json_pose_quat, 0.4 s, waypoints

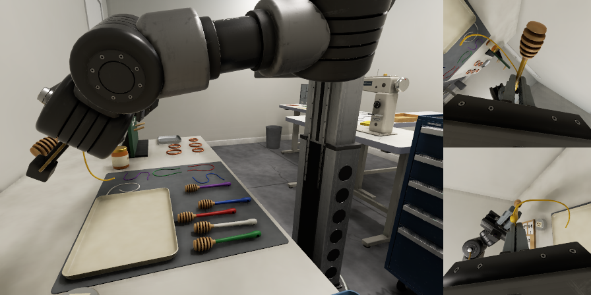R 628 228 267, 57 75 -33, 19 -52 -83, 1. L 668 258 263, 26 -96 -14, 53 2 84, 9. Base. Camera 551 745 332, -28 -92 -28, -96 29 -1
{"right": {"position": [0.628, 0.228, 0.267], "rotation": [0.486, -0.814, 0.071, -0.311], "gripper": 0.001}, "left": {"position": [0.668, 0.258, 0.263], "rotation": [0.648, 0.695, 0.298, -0.093], "gripper": 0.009}, "base": [0.000, 0.000, 0.000]}

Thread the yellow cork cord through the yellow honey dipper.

{"right": {"position": [0.587, 0.249, 0.244], "rotation": [0.485, -0.814, 0.074, -0.312], "gripper": 0.000}, "left": {"position": [0.668, 0.258, 0.264], "gripper": 0.000}}
